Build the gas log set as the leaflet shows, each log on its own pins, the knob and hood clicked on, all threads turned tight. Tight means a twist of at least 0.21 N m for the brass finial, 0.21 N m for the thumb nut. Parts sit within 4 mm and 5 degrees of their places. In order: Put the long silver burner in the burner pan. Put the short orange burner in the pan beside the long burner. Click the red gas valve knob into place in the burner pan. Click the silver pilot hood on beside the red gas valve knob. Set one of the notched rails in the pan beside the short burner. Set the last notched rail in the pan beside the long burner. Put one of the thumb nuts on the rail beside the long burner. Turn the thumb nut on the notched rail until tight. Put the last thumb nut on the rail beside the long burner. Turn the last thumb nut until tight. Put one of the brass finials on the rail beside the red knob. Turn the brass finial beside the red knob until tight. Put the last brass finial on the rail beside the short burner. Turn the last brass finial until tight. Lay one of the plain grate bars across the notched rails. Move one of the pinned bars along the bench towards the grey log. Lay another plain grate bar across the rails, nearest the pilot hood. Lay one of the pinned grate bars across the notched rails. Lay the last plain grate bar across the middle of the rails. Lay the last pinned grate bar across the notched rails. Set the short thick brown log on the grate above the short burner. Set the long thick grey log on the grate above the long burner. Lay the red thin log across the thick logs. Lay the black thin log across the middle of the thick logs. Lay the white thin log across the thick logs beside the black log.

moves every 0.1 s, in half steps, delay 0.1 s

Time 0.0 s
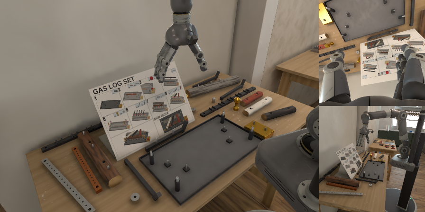C532 R515589445500600500404500471152t500408676i530590678m500590678r470590678e598508392

hold
R500494500
R500482500e500482500
R500466500e500464500
R502456499e500456500
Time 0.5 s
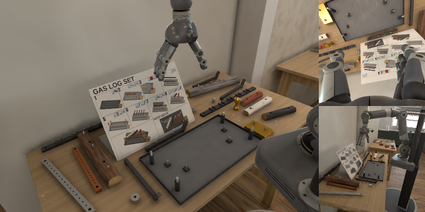C532 R515585445500600500404500471152t500408676i530590678m500590678r470590678e598505392

R500448500e500458500
R501450502e500460500
R500460500e500460500
R500464500e500460500
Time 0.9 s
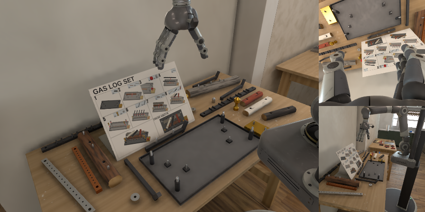C532 R515574445500600500404500471152t500408676i530590678m500590678r470590678e598495391

R500462500e500460500
R502468499e500460500
R502482499e500470500
hold
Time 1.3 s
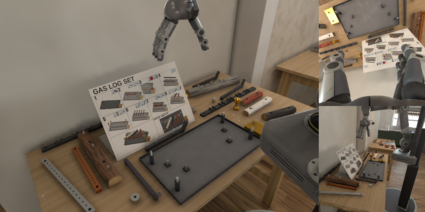C532 R515568444500600500404500471152t500408676i530590678m500590678r470590678e598487392

hold
hold
hold
hold
B500500504
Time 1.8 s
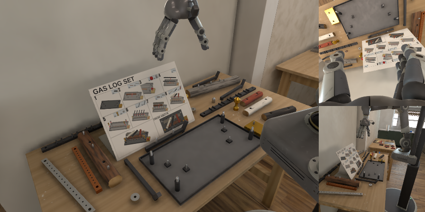C532 R515568444500600500404500471152t500408676i530590678m500590678r470590678e598487391

B500500516
B500500531
R497498497 B500500545
B500500556
